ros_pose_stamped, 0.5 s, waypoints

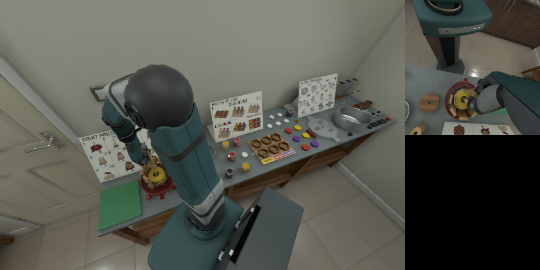R 411 -54 333, 14 -54 -83, -44 72 -54, 0, tips 18 53 117, 23 54 76, 5 56 80. Base. Head -53 49. Camera -15 111 902, 40 -53 -75, -80 -60 0
pose: {position: {x: 0.4110, y: -0.0538, z: 0.3335}, orientation: {x: -0.235, y: 0.928, z: -0.289, w: 0.001}}
gripper: {position: 0.0000}
thumb: {thumb_x: 0.0181, thumb_y: 0.0531, thumb_z: 0.1174}
index: {index_x: 0.0228, index_y: 0.0536, index_z: 0.0764}
middle: {middle_x: 0.0050, middle_y: 0.0556, middle_z: 0.0802}
base: {forward: 0.0000, left: 0.0000, turn_left: 0.000}
head: {pan: -0.926, tilt: 0.853}

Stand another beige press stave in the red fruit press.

pose: {position: {x: 0.3934, y: -0.0255, z: 0.2126}, orientation: {x: -0.471, y: 0.845, z: -0.240, w: 0.075}}
thumb: {thumb_x: 0.0193, thumb_y: 0.0639, thumb_z: 0.1107}
index: {index_x: 0.0228, index_y: 0.0531, index_z: 0.0765}
middle: {middle_x: 0.0050, middle_y: 0.0551, middle_z: 0.0803}
head: {pan: -0.925, tilt: 0.853}
